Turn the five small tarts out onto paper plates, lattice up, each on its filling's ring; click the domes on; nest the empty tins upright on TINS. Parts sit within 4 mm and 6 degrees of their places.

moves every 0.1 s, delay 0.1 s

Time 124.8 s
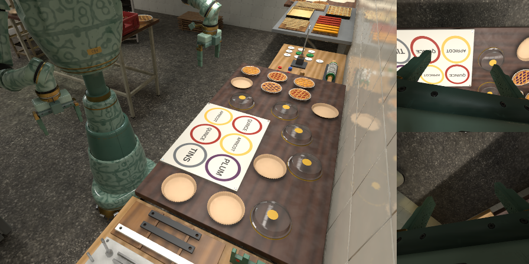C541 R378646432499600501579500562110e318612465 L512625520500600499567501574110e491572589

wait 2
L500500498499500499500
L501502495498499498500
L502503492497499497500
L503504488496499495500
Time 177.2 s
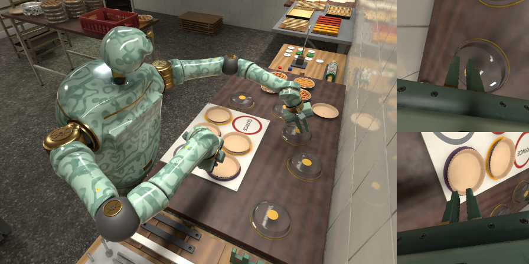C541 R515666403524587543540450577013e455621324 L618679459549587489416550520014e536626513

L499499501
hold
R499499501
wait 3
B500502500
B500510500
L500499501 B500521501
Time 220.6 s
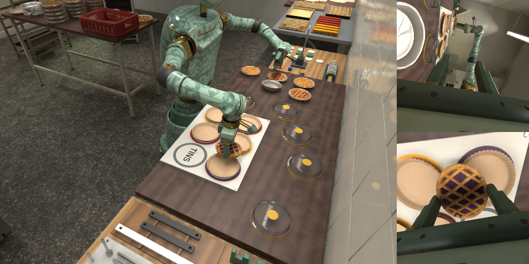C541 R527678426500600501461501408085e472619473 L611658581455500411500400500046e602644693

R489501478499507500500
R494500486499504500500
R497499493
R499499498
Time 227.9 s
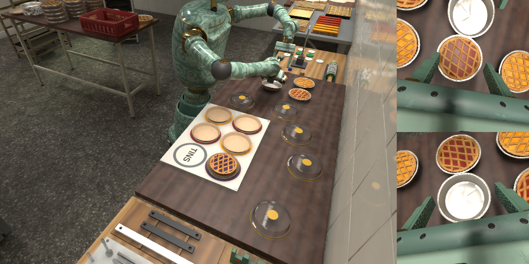C541 R612681577533571562588501453110e530629514 L627672606477586455411500546080e631618704

B501533499
B501520499
hold
hold
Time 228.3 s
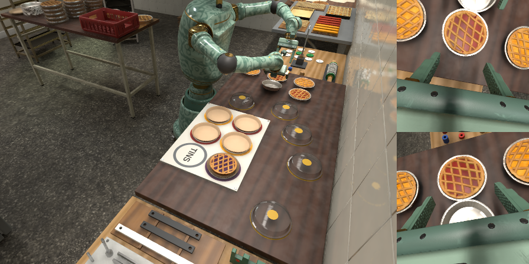C541 R618681587533571562588501453110e534629523 L633672617476586455412500547080e636618712

hold
hold
hold
hold
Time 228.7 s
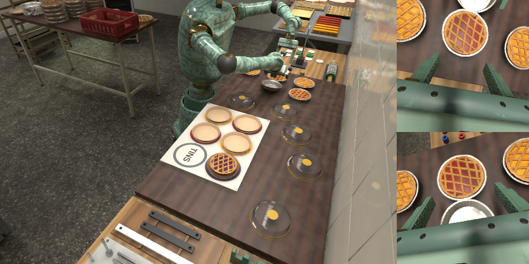C541 R617681586533571562588501453110e534629522 L633672616477586456412500547080e635618712

hold
R500504501 L499506499
R500510503 L498515499
R501518505500499500500 L498525497
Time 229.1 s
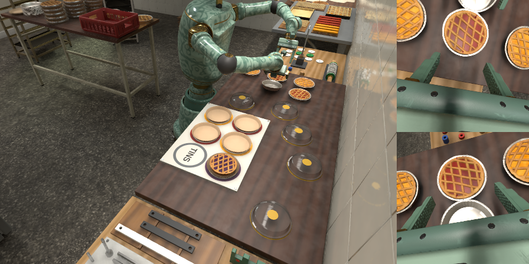C541 R617682587533571562588501453110e535630523 L632674616477586456412500547080e636619712

R502523507500499499500 L497531496
R504522508 L496532495
R504517510 L496527494
R504511510 L496520493
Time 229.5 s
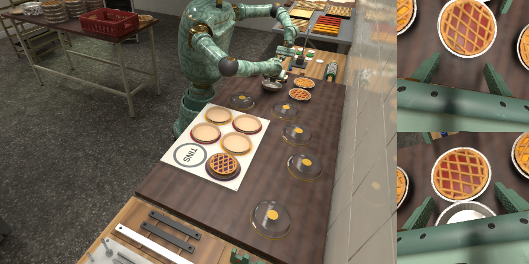C541 R619691590533571563589500454110e538636525 L631687613476586456412500547080e636626708

R504507509 L496513492
R503503507 L496507493
R502502506 L497502495
hold
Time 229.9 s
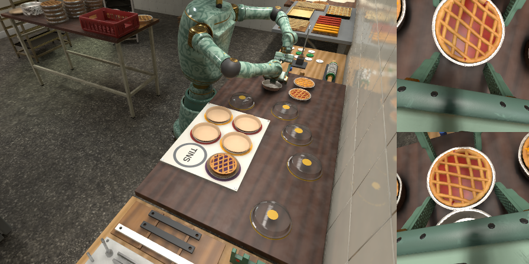C541 R620693593532571563589500454110e540636526 L629692610476586456412500547080e636628705

hold
hold
hold
R501500503
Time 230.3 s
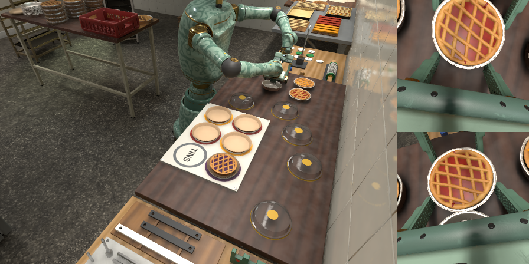C541 R620693593532571563589501454110e540637526 L629692610477586456412500547080e636628705

R502498504
R502495504
R501491503 L499500500
R501489503
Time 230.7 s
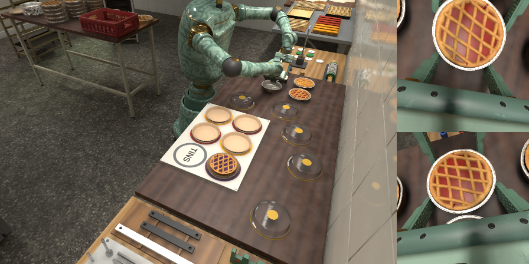C541 R621692594532571563589500454110e541636527 L630692610476586456412500547080e637628705

R502489505
R502490506
R502491507 L499499500
R503493508
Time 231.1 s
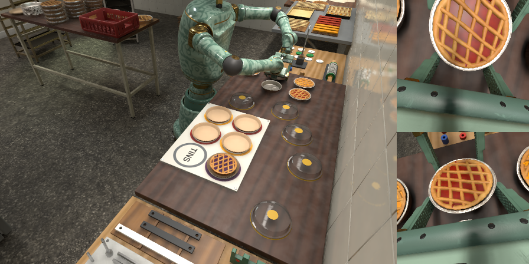C541 R622688596533571562588500453110e542633527 L629692610477586456412500547081e636628705

R504494508
R505497509
R505499510 L499499499500500500500
R504501510
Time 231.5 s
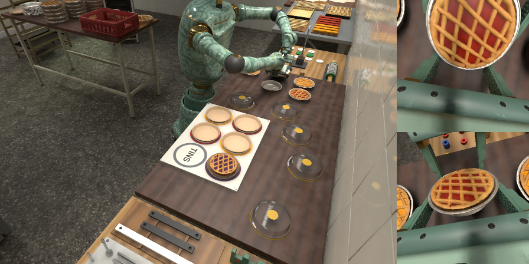C541 R624686599533571562588500453110e545633529 L629692610477587456411500546081e636628705

R503502509
R502504508
R502504506
R501502504
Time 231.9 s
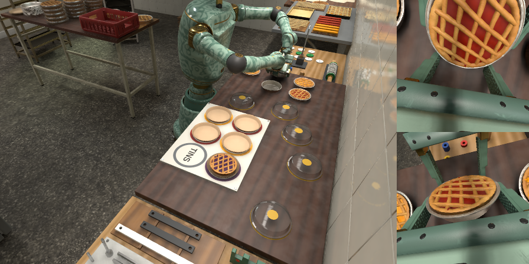C541 R625687602533571562588499453110e547633530 L629692610477587456411500546081e637628705

hold
hold
R499501501500499500497
hold
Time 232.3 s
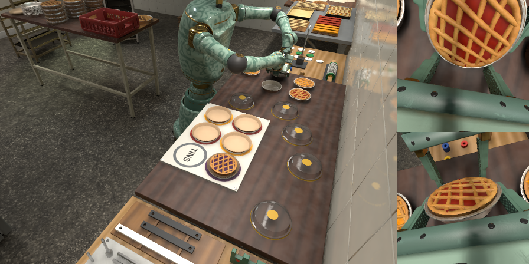C541 R625687603533571562588499453110e547633530 L629692610477587456411500546080e637628705

hold
R499500501500500500496
R499500501500500500509
R499500501500500501497
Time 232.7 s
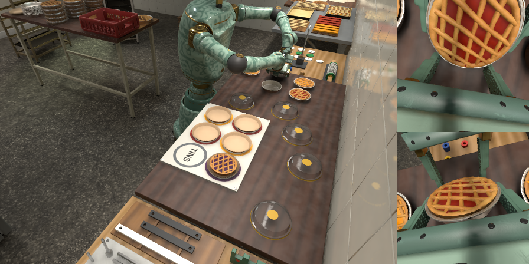C541 R625687603533571562589499454107e547633530 L629692610477587456412500547080e637628705

hold
hold
R500500501500500500496
R500500501500500500509
hold
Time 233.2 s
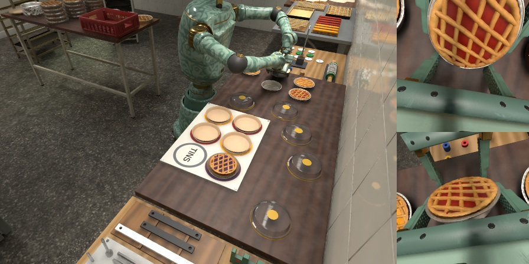C541 R625688603533571563589500454106e548633531 L629692610477587456412500547080e637628705

hold
R499499500500500500504 L501497504
L503493509
L506488514500499501500
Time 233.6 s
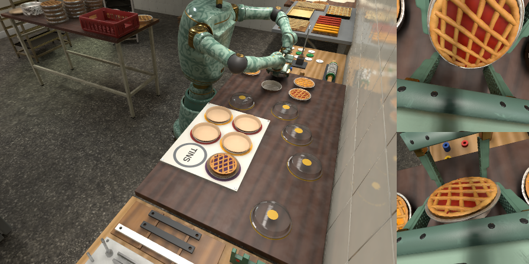C541 R625688603532571563589500454105e548633531 L630691611477587456412500547080e636627707

L508485516500498503504
L508483516500496507500
L507481514499494513500
L504481509499491519500
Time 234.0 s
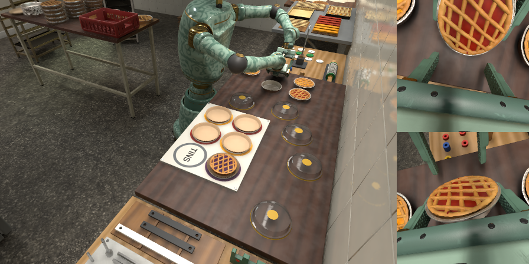C541 R625688603532571563589500454105e548633531 L633685617472584454410493542084e636626714

L501483503499488524500
R499496499 L500483498498486527500
R499492499501500499500 L500483496498486528500
R499485498503500498500 L500482496498486529500
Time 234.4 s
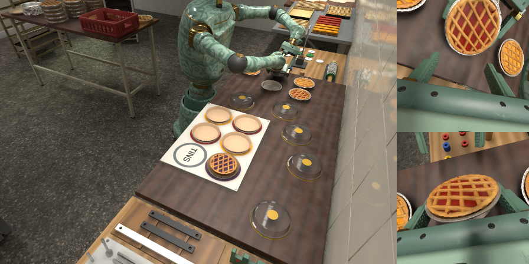C541 R625687603533571563589500454105e547633530 L634677618452570446412460526084e635631716

R500478497507500496500 L500482496498486529500
R502471497513500493500 L501482496498485529500e498511505
R504465497519500491500 L502482495498485529500
R506461496525500488500 L503482495498485528500
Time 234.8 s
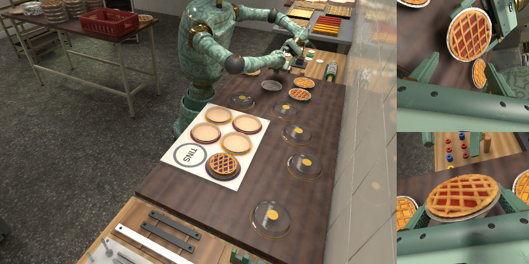C541 R626676602538558572589500453105e541637527 L635669616440544433434425510084e634636717

R508458495528500485500 L503482496498486528500
R507462494527500485500 L503482496498486528500
R506468494523500488500 L504482496498486528500
R504476496518500491500 L504484497498487525500
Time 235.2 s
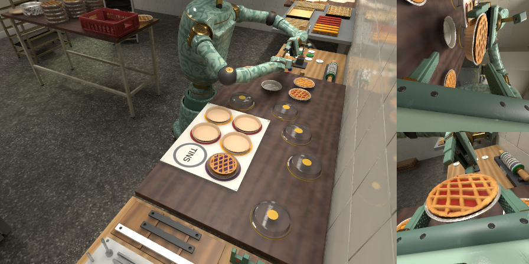C541 R629660600546519587589500454104e536653529 L637661614443517420470405501084e632642722

R502484498512500494500 L504487498498489520500
R501492499 L502491498499493514500
L501493499499496509500
L500497500499498505500
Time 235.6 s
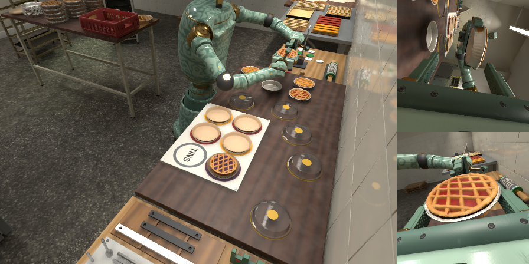C541 R631654599546503589589500454104e536658531 L638656613452502412497400499084e630645725

hold
hold
hold
R499499501501500500505
hold
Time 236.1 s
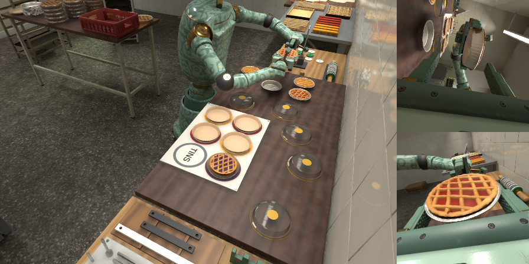C541 R631654599546503589589500454104e536658531 L638656613453500412500400500084e630645725

hold
hold
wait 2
R499499500500500499509 L497499495
L493499488
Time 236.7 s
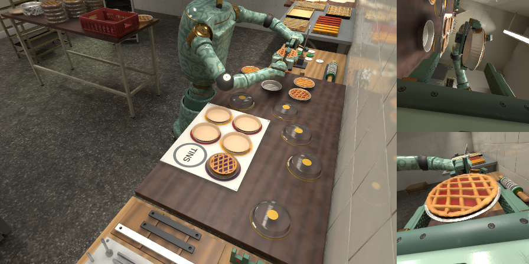C541 R631654599546502589589500454104e535658531 L638656612453500412500400500084e630646725

L488500478500499500500
R500499500501500500500 L484501471
L483501468
L484502469e505501478
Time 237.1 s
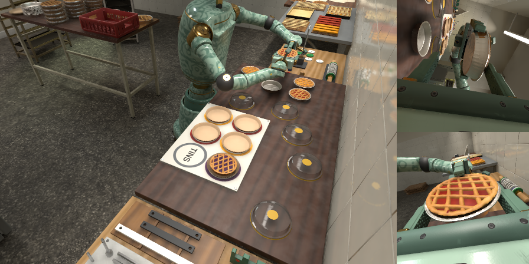C541 R631654599546502589589500454104e536659531 L632657601453500412500400500084e632648717

R499499500500501499500e499498499 L487503476e503500482
Re499498499 L490503484e501503488
R499499501 L494503492
L497503496
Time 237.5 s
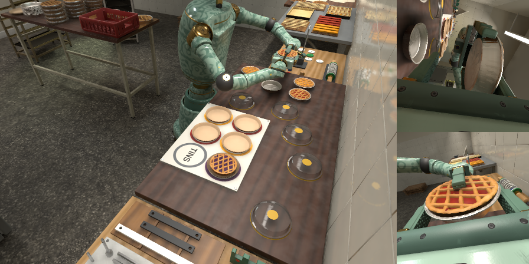C541 R631654599547501588588500453105e535658531 L628658593453500411500400500085e633649711

R500498502502499502500 L498502499502500502500
R499498502503499505500 L497501501504500505500
R499498502506500511500 L496501502506500510500
R499498501509500516500 L495501502508500516500
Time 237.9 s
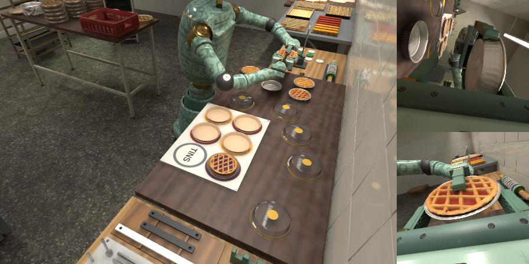C541 R630655599547501588588510453105e535658531 L627658593454500411508400496085e633648711

R499498501512499521500 L494499503511500522500
R499498501514499526500 L493498504514500527500
R498499502517500532500 L492496505517500533500
R498499502518500535500 L491495505519500536500
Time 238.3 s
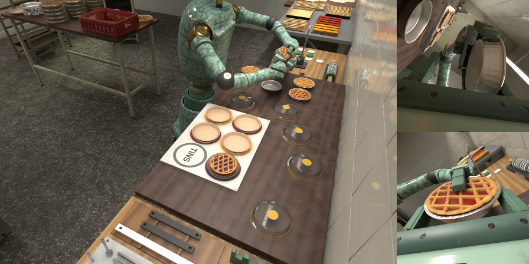C541 R630654599546501589575553461104e535655529 L624657594454500411546414476084e633645713

R498498501519499537500 L492492504519501537500
R498498501520499537500e501486495 L493491503519501538500
R499499501520500537500 L495490503519500538500
R499499501519500537500 L496489502519500538500
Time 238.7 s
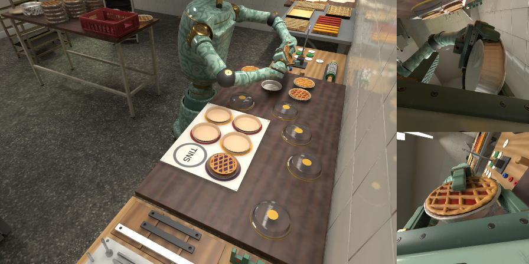C541 R630654600546499589533593484104e536650528 L621654596454500411582463457084e635637714

R498498501519499537500 L497488501519500538500e503477498
R498498500519499537500 L498488500518500538500e503476496
R499498500519499538500 L500488500518500538500e502478496
R499498501519499538500 L502489499519500537500
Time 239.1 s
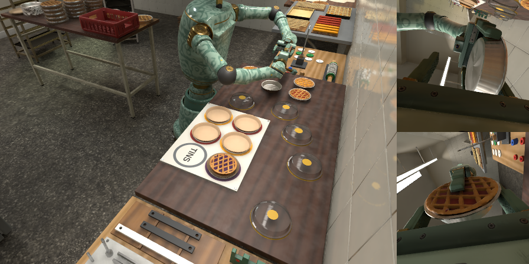C541 R629653600546499589477597513105e536645526 L621649596454500411586526455085e636627713

R500497501519500537500 L504489498519500537500
R500498500520500537500 L504490498518500538500
R500498500520499537500 L505491497518500538500
R500498500519499536500 L506492496518500537500
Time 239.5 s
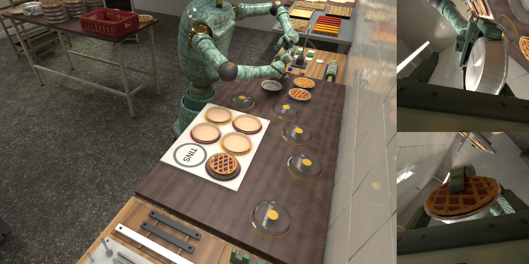C541 R629653600546498589431562538104e537640525 L623646595454500411555579472085e636619710

R500499500517499534500 L506493496517500534500
R500499500515499530500 L506495497515500530500
R500500501512500524500 L505496497511500524500
R500500501509500519500 L504497497508500519500
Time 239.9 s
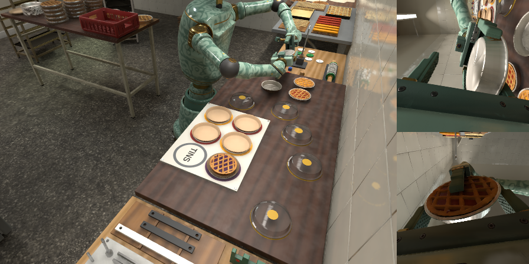C541 R630652599547498588413516547104e538636525 L626644593454501411514599494085e635613706

R499500501506499513500 L502497498506500513500
R499500501503499507500 L501498499503500507500
R499498501501500503500 L500498500501500503500
R499494501e501493500
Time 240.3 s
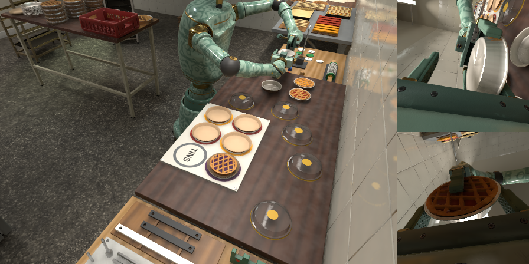C541 R630651599548498588412500548105e538634525 L627644593453500411500600500085e635611704

R499485501
R499479502 L499500500
R499480501
R499485500
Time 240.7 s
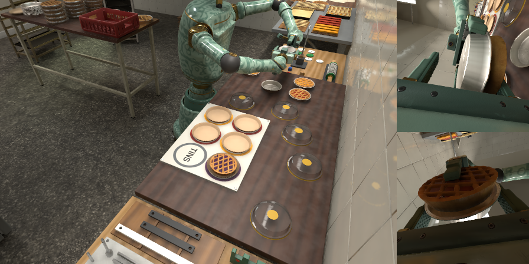C541 R630644599548499588412500548104e538629524 L627644593453500411501600500084e635611704

R499491500
hold
hold
R499499501501500500500
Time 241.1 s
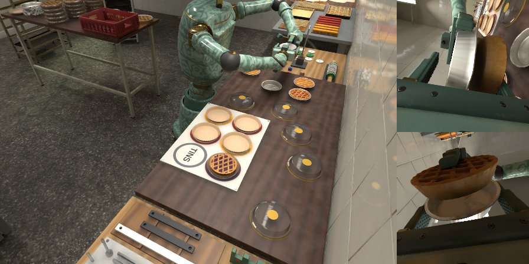C541 R630642599548498588412500548104e538627524 L627644593454500411501600500084e635611704

hold
hold
R495500491
R489500480 L499499501500500500497
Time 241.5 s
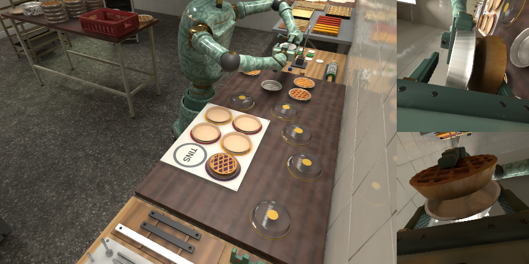C541 R629642598548498588412500548104e537628524 L627644593454500411501600500084e635611704

R482500467 L499499500
R478499458 L499499500500500500497
R476499454499499500500
R476500455499499499500 L499499500500500500497
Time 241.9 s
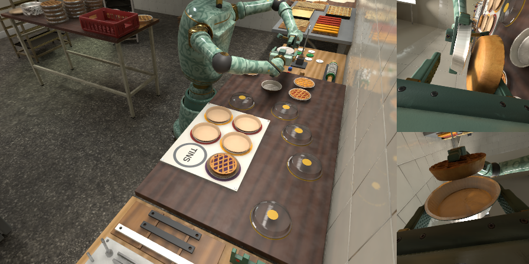C541 R620642581548498588412500548104e525626519 L627644593454500411501600500079e635611704

R480500464498499496500
R487500476496500492500 L499499500500500500497
R494500488492500485500e492500498 L500499501
R498500497488501478500 L500499501500500500497
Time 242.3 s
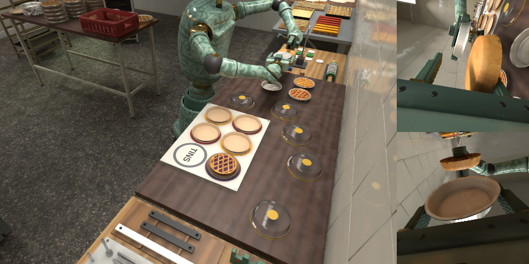C541 R614643570547498588413515547104e518627517 L627644593454501411501600500073e635611704

R500499500484501470500 L501500503
R499498500481501463500 L501500505500500500497
R499499500479501459500 L502501509
R499500501478501457500 L504502513500500500497e500506512
